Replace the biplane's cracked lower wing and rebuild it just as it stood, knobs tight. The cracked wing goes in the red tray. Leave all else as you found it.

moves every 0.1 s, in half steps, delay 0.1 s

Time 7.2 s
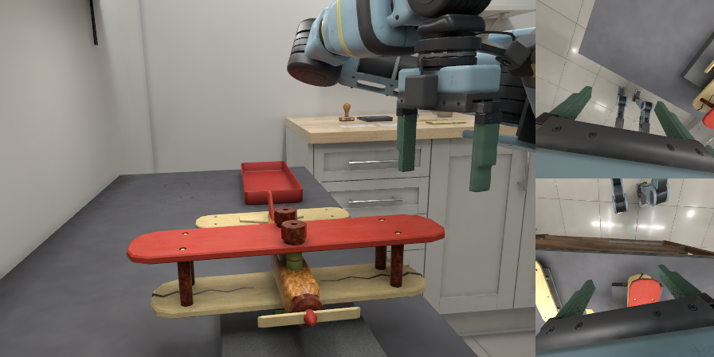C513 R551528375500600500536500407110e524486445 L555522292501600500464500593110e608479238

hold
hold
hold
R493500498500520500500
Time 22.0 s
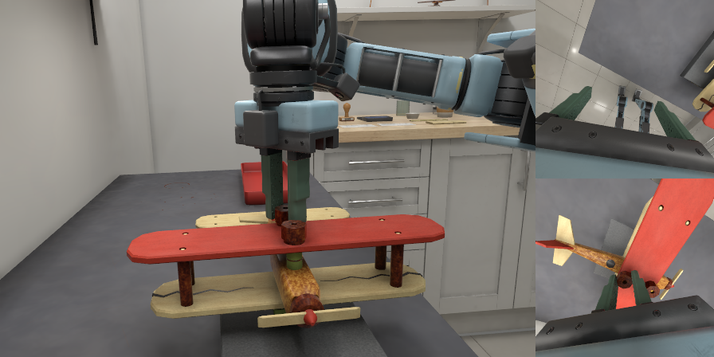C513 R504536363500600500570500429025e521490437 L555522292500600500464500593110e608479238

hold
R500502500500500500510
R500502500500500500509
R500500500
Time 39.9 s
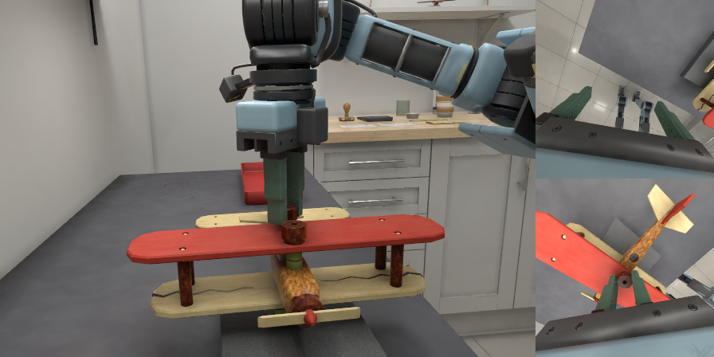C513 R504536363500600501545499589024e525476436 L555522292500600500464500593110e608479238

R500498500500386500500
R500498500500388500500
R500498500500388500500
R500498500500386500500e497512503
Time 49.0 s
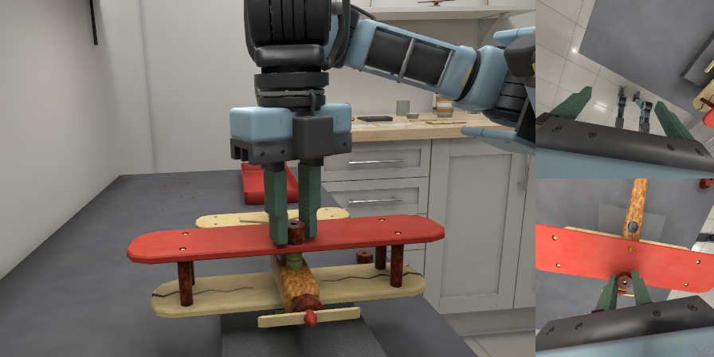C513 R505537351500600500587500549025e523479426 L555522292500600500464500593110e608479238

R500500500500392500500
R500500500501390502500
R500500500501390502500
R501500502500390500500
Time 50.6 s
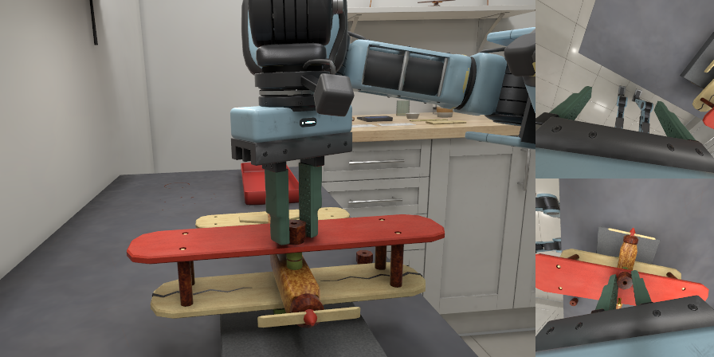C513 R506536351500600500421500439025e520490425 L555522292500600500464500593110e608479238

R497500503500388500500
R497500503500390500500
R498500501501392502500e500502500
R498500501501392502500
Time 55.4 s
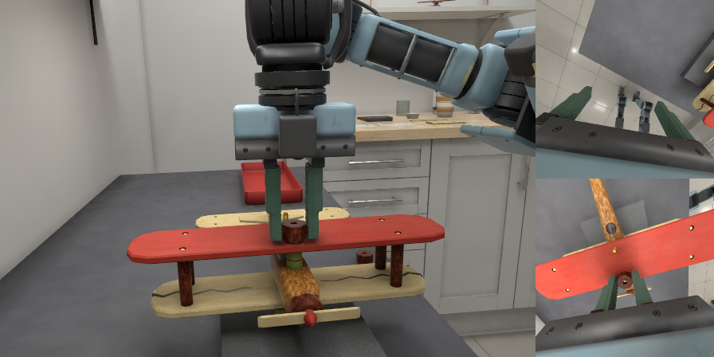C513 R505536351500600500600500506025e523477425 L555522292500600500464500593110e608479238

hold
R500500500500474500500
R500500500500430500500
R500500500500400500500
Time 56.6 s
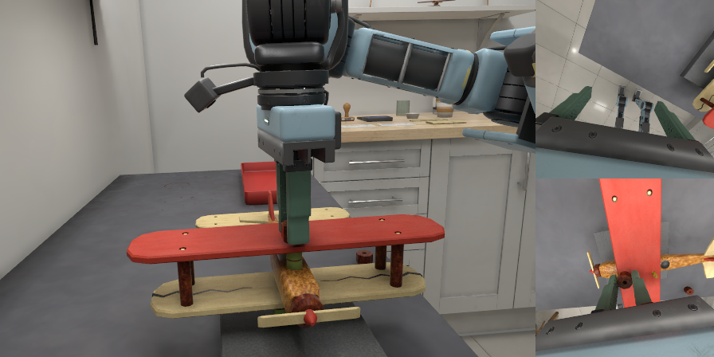C513 R505536351500600500479500598025e521484426 L555522292500600500464500593110e608479238

R501500502501390502500
R501500502500388500500
R500500503500388500500e497508497
R500500503500388500500
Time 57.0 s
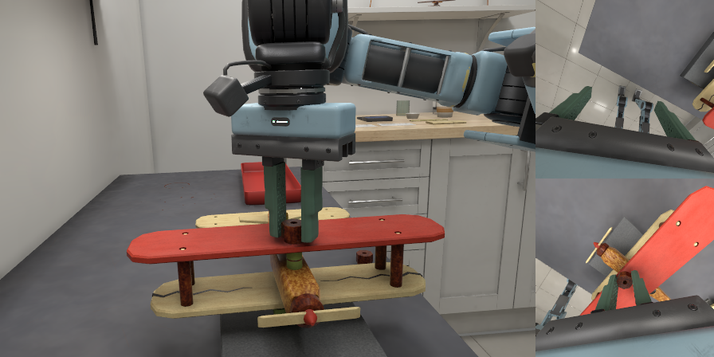C513 R505536351500600500413500549025e521487426 L555522292500600500464500593110e608479238

R500500503501390502500
R500500503501390502500
R500500503500388500500e499504498
R498500501501388502500
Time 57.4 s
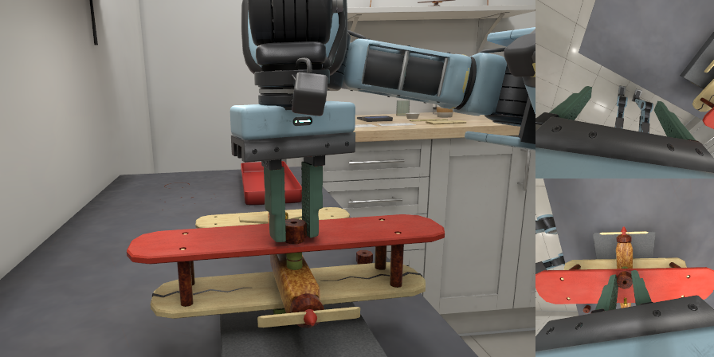C513 R505536351500600500409500458025e520489426 L555522292500600500464500593110e608479238

R498500501501390502500
R498500501500390500500
R498500501500388500500
R498500501500388500500
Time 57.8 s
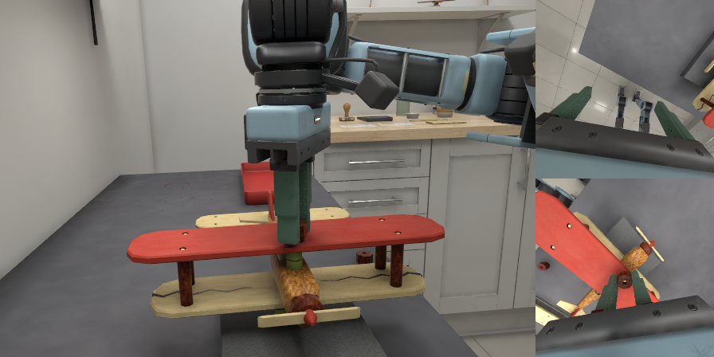C513 R506536351500600500471500404025e520491425 L555522292500600500464500593110e608479238

R498500501500388500500e500502497
R498500501500390500500
R498500501500390500500
R498500501500414500500
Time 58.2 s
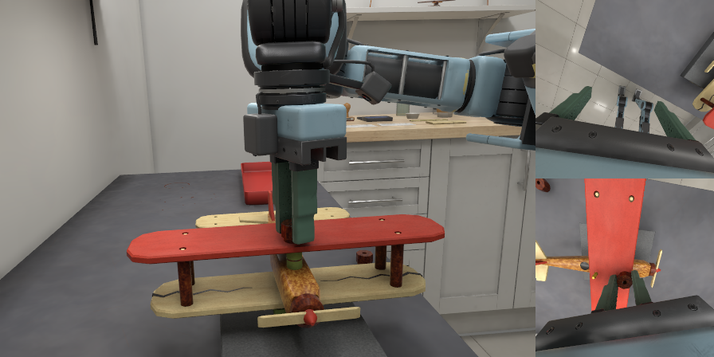C513 R506536351500600500553500415025e520492425 L555522292500600500464500593110e608479238

R500500500500460500500
R500500500500490500500
hold
hold
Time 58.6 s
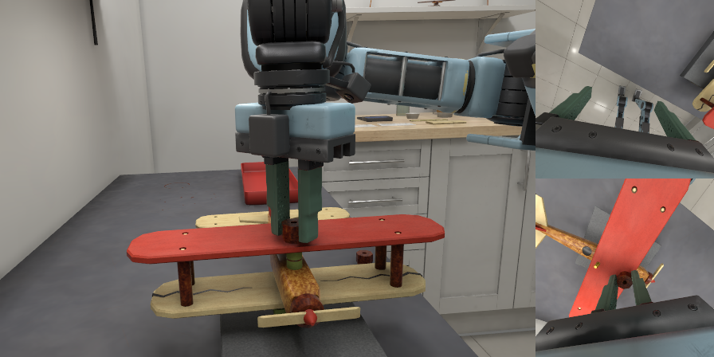C513 R505536351500600500575500434025e520493425 L555522292500600500464500593110e608479238

R500500500500500500510
R500500500500500500508
hold
hold
R500500500500526500500
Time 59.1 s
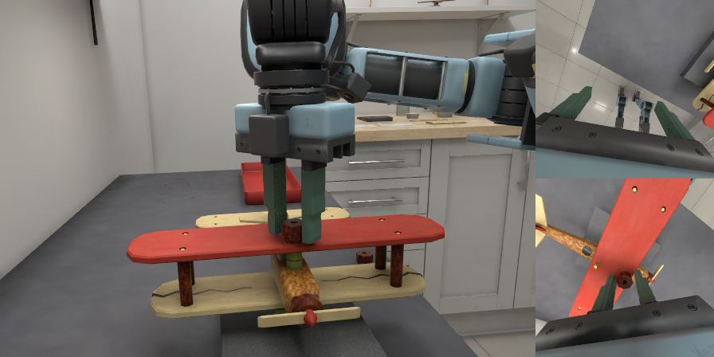C513 R505536351500600500575500434033e520493425 L555522292500600500464500593110e608479238

R500500500500570500500e500492500
R500500500500600500500
R500500500498610501500
R500502500500610500500e503490503
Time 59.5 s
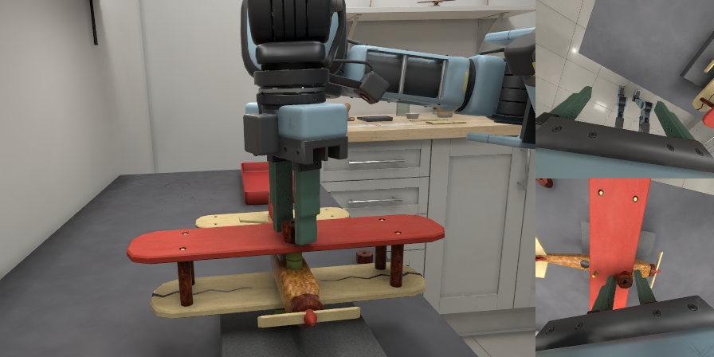C513 R505536351500600500538500408033e520492425 L555522292500600500464500593110e608479238

R500500500500612500500
R500500500500612500500
R500498500500612500500
R498500501500612500500
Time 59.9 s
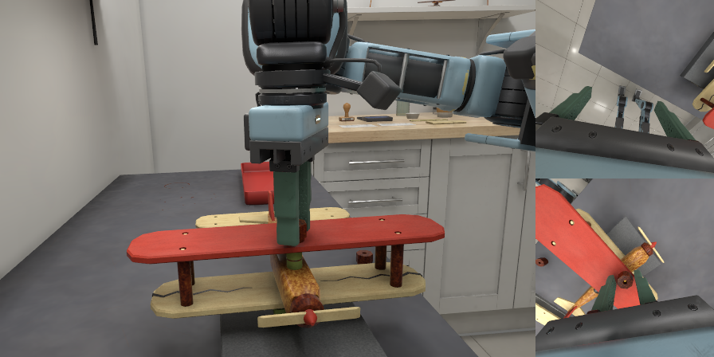C513 R505536351500600500457500410033e520490425 L555522292500600500464500593110e608479238

R499500498500610500500e503488503
R500500500500612500500
R500500500500610500500
R500502500500610500500
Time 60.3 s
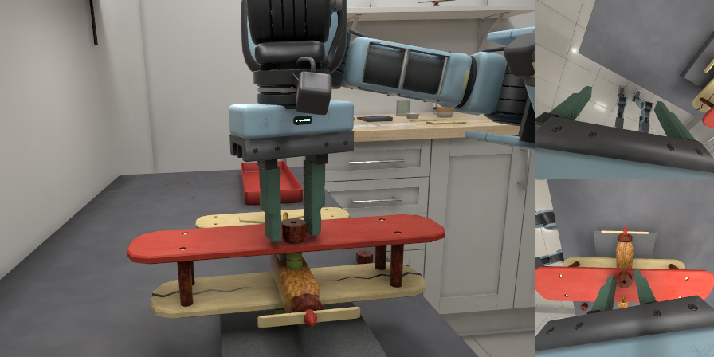C513 R505536351500600500404500473033e520488425 L555522292500600500464500593110e608478238

R500498500498612501500e503488503
R500500500500612500500
R500500500500610500500
R500500500500612500500e504484502
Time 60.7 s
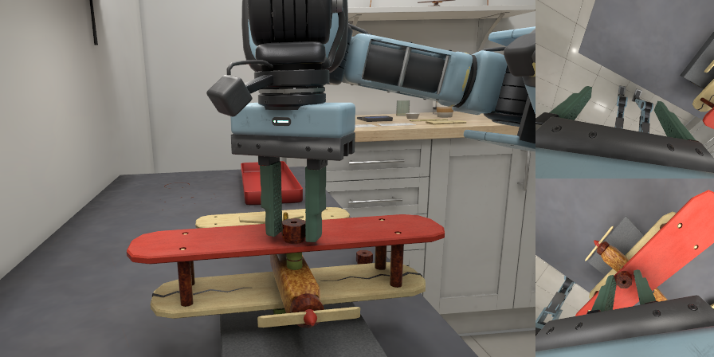C513 R505536351500600500416500554033e521486426 L555522292500600500464500593110e608479238

R500500500500612500500
R500500500500610500500
R502500499500610500500
R500500500500612500500
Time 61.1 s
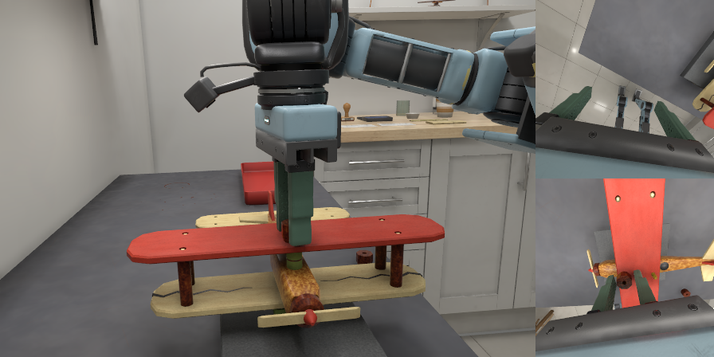C513 R505536351500600500485500599033e522484426 L555522292500600500464500593110e608479238

R500500500500610500500e504484499
R500500500500610500500
R500500500500612500500
R500500500500610500500
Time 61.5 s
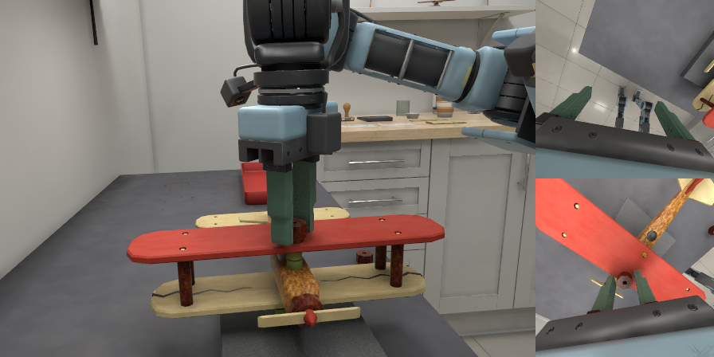C513 R505536351500600500556500583033e522481426 L555522292500600500464500593110e608479238

R500500500500612500500e507478499
R500500500500586500500
R500498500500540500500
hold
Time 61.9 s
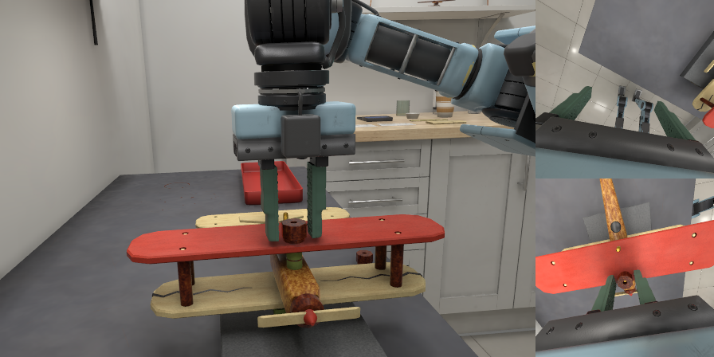C513 R505536351500600500599500510033e524477425 L555522292500600500464500593110e608479238

hold
R500500500500500500467
hold
hold
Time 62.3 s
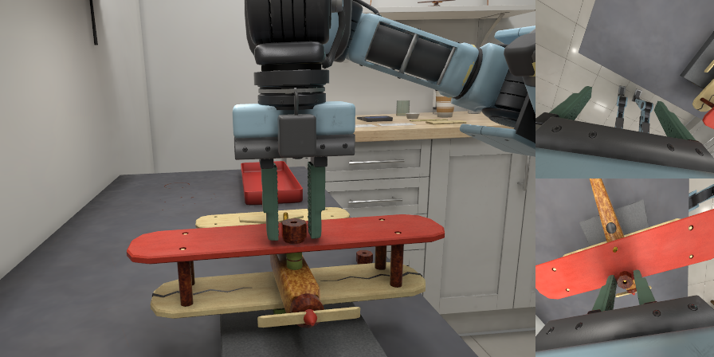C513 R505536351500600500600500506031e524477425 L555522292500600500464500593110e608479238

hold
R498500501500492500500
R498500501500452500500
R498500501500410500500
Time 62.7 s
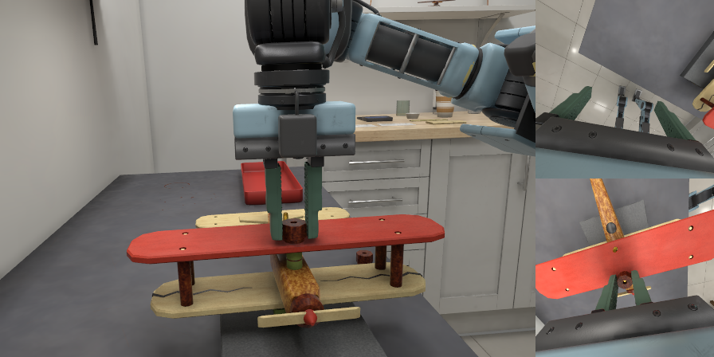C513 R505536351500600500600500508025e524477425 L555522292500600500464500593110e608479238

R500500500500390500500
R500500500500386500500
R500500500500388500500
R500500500500388500500e497510500
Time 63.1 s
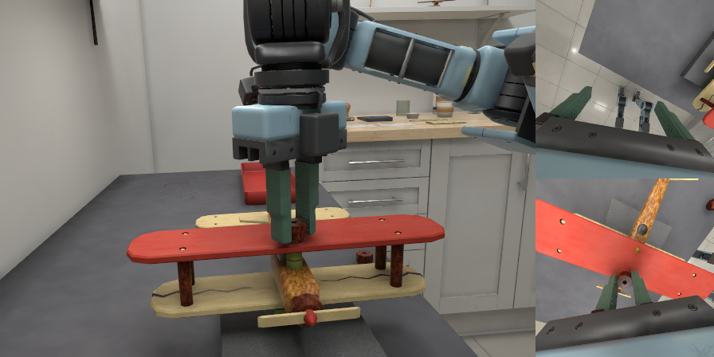C513 R505536351500600500574500567025e522481426 L555522292500600500464500593110e608479238

R500500500500388500500
R500500500500388500500
R500500500500388500500
R500500500500388500500e498508501
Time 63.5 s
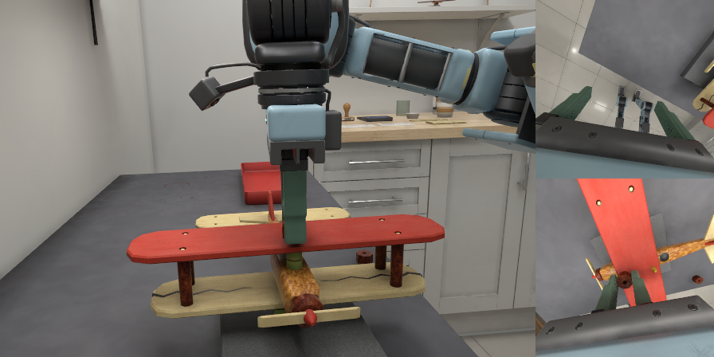C513 R505536351500600500487500599025e521484426 L555522292500600500464500593110e608479238

R500500500500388500500
R498500501500386500500
R498500501500386500500
R498500501500388500500
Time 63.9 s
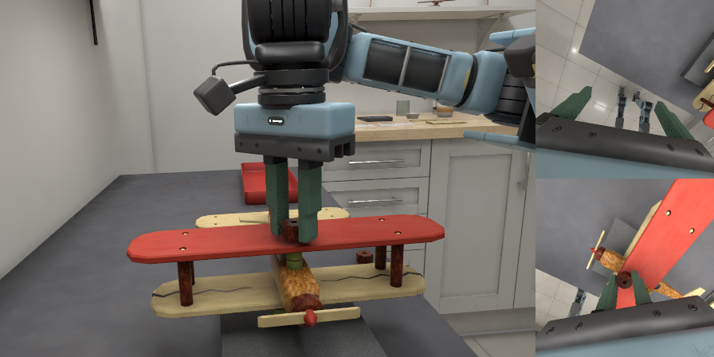C513 R505536351500600500417500555025e521486426 L555522292500600500464500593110e608479238

R498500501500390500500e499504498
R498500501500388500500
R498500501500388500500
R498500501500386500500
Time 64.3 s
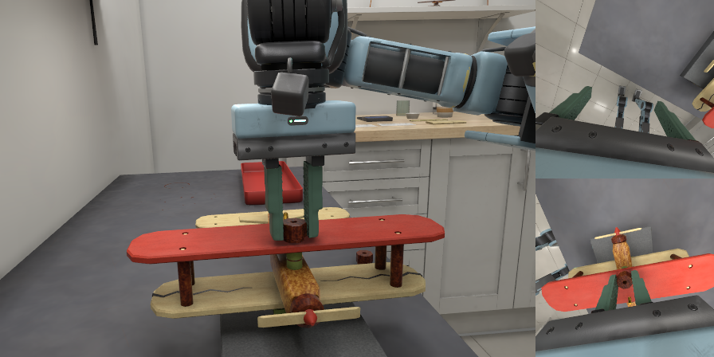C513 R505536351500600500403500474025e520488425 L555522292500600500464500593110e608479238

R498500501500386500500
R498500501500388500500e500506503
R498500501498388501500
R498500501500396500500
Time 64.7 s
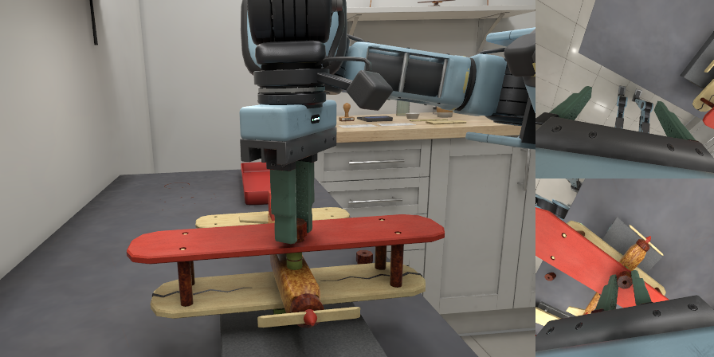C513 R505536351500600500457500410025e520491425 L555522292500600500464500593110e608479238

R498500501500436500500
R498500501500476500500
hold
hold
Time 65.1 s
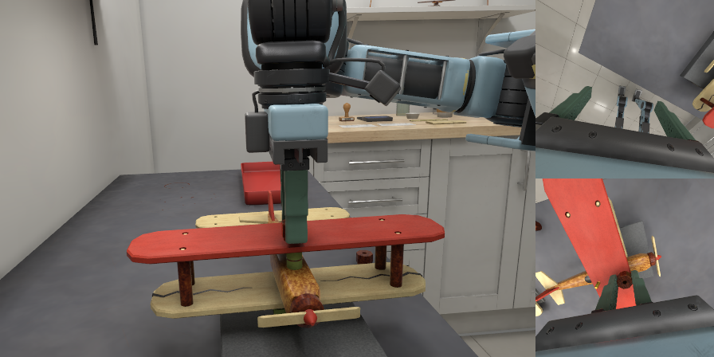C513 R505536351500600500506500400024e520492425 L555522292500600500464500593110e608479238

R498500501500502500510
R498500501500502500509
R500500500
hold
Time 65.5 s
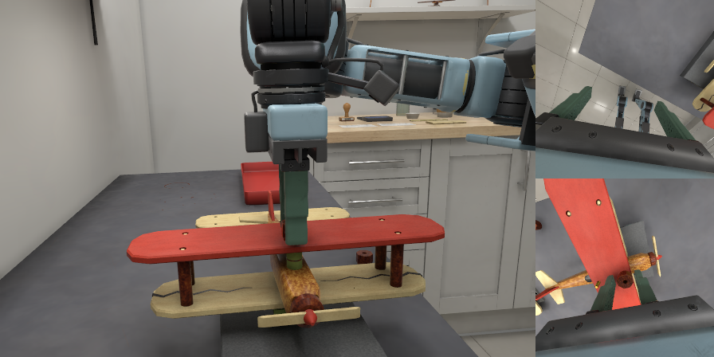C513 R505536351500600500506500400034e520492425 L555522292500600500464500593110e608479238

R502500499500508500500
R500500500500548500500e501492502
R500500500500590500500
R500500500500608500500
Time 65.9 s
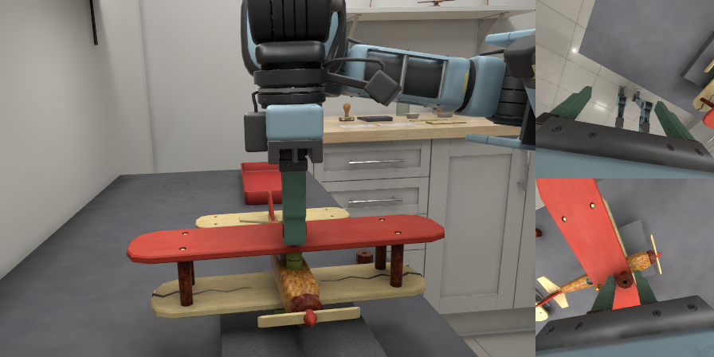C513 R505536351500600500490500400033e520491425 L555522292500600500464500593110e608479238

R500502500500612500500
R500500500500612500500e503488503
R500500500500612500500
R500500500500614500500
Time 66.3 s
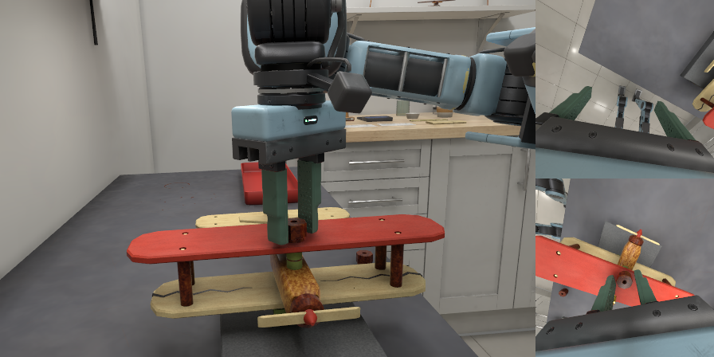C513 R505536351500600500426500432033e520489425 L555522292501600500464500593110e608479238

R500500500500614500500
R500500500500612500500e504484505
R500500500500612500500
R500498500500612500500
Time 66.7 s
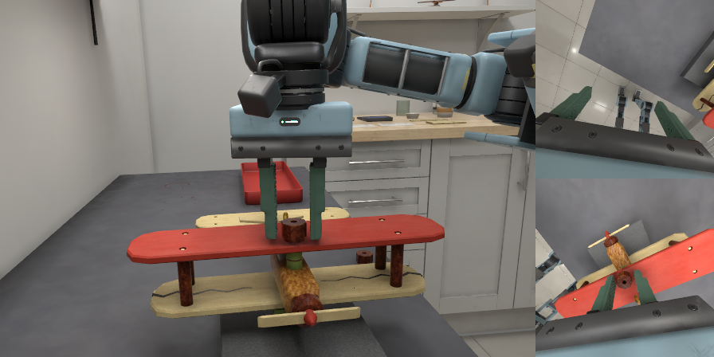C513 R505536351500600500402500522033e521487426 L555522292500600500464500593110e608479238

R500500500500612500500
R500500500500614500500
R500500500500612500500
R500500500500612500500e504482499
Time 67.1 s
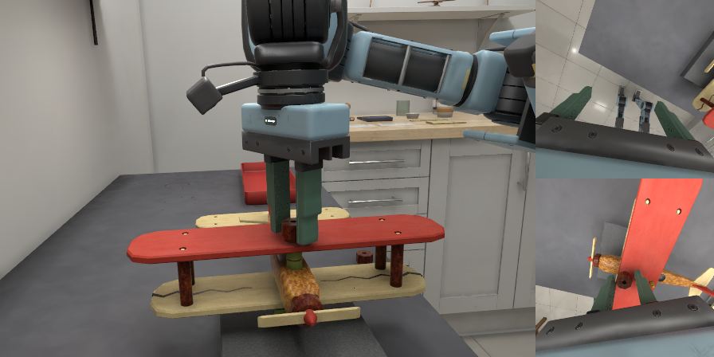C513 R505536351500600500453500588033e521485426 L555522292500600500464500593110e608479238

R500500500500612500500
R500500500500612500500
R500500500500612500500
R500500500500612500500
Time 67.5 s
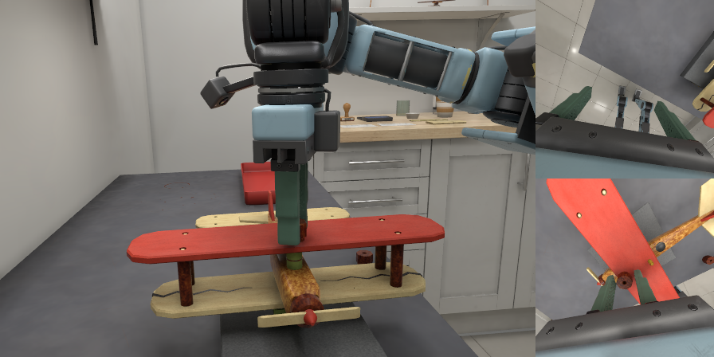C513 R505536351500600500536500593033e522482426 L555522292500600500464500593110e608479238

R500500500500612500500e506480498
R500500500500612500500
R500500500500604500500
R500500500500564500500
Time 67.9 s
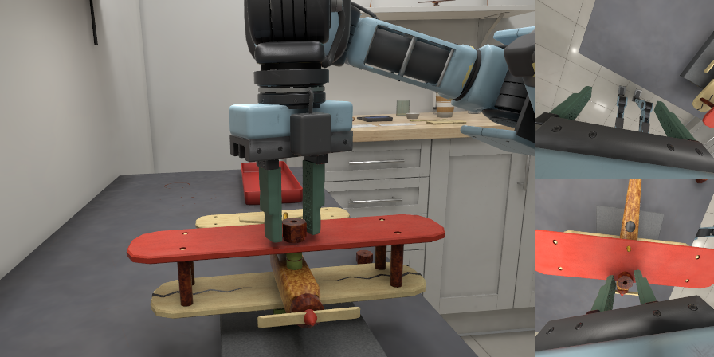C513 R505536351500600500594500534033e523478426 L555522292500600500464500593110e608479238

R500498500500524500500
hold
hold
R500500500500498500467
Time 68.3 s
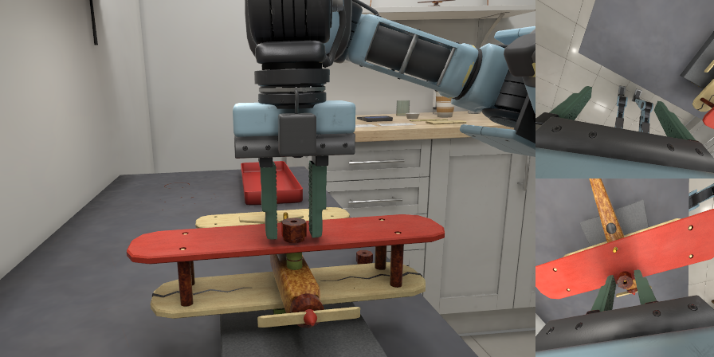C513 R505536351500600500600500505033e523477425 L555522292500600500464500593110e608479238

hold
hold
hold
R500502500500492500500
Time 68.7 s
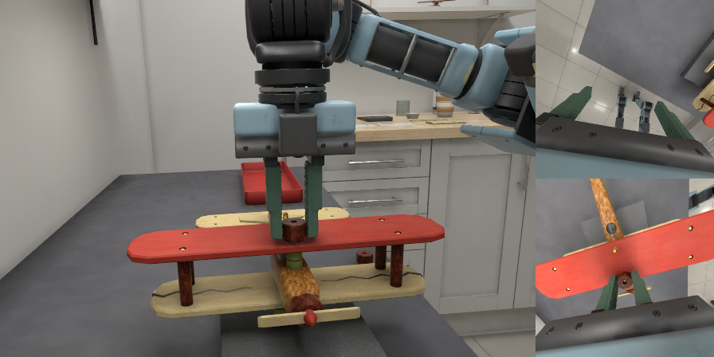C513 R505536351500600500600500506025e523477425 L555522292500600500464500593110e608479238

R500500500500452500500
R500500500500410500500
R500500500500392500500
R500500500500388500500e496512498
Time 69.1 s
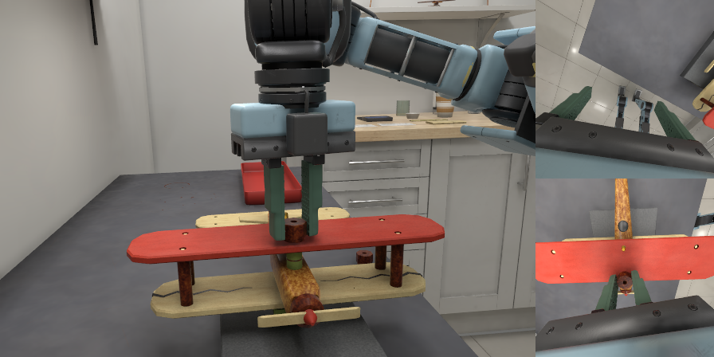C513 R505536351500600500591500541024e523479426 L555522292500600500464500593110e608479238

R500500500500388500500
R500500500500388500500
R500500500500388500500
R500500500500386500500e497510500
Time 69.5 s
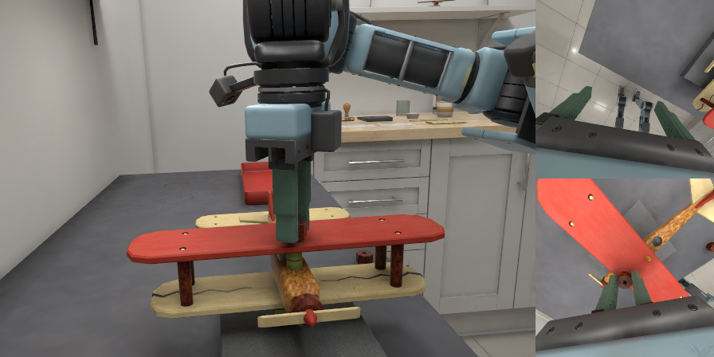C513 R505536351500600500530500595024e522482426 L555522292500600500464500593110e608479238

R501500502500388500500
R501500502501388502500
R501500502501388502500
R501500502500388500500
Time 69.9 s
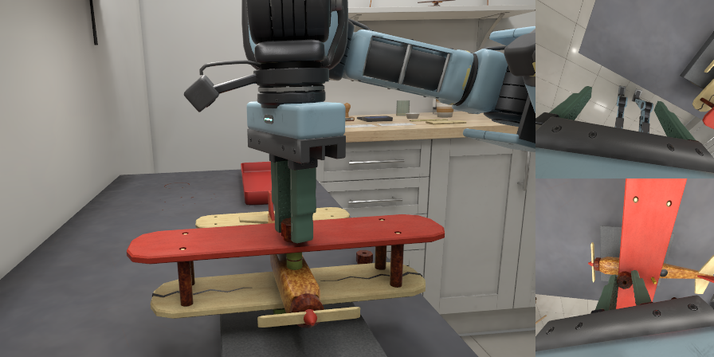C513 R505536351500600500447500585024e521485426 L555522292500600500464500593110e608479238

R501500502500388500500e499504498
R500500503501388502500
R500500503501388502500
R500502503500386500500
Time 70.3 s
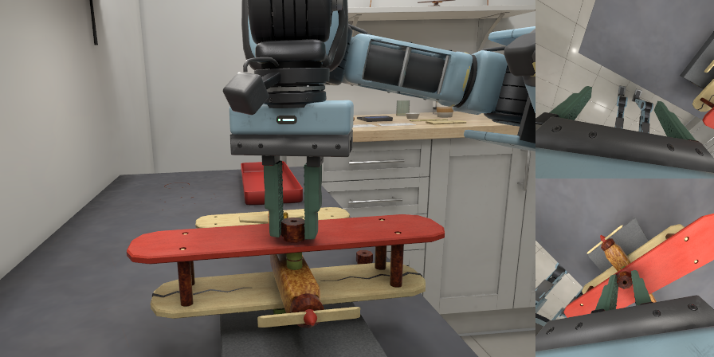C513 R505536351500600500401500516024e521487426 L555522292500600500464500593110e608479238

R500502503500386500500
R500500503501388502500
R498500501501388502500e500502500
R498500501500386500500
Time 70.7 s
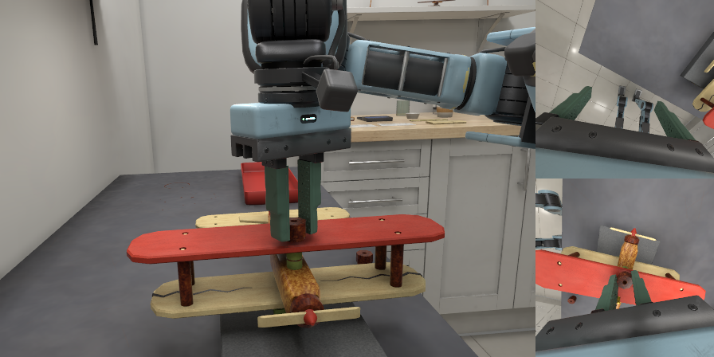C513 R506536351500600500423500436024e520490425 L555522292500600500464500593110e608479238

R498500501500388500500
R498502501501396502500
R498502501500434500500
hold
